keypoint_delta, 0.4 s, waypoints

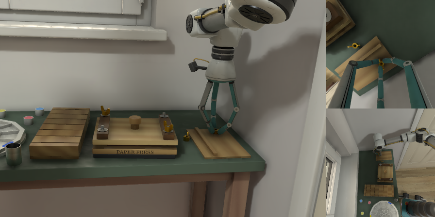R 166 360 969, 0 100 0, 84 0 55, 11, tips 0 -8 199, 10 7 199, -12 7 199. Base. Camera 380, 2 30 95, 100 -5 0

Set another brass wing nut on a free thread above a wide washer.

R500487500510500505491500495t500509497i486492495m516492494 B500500500
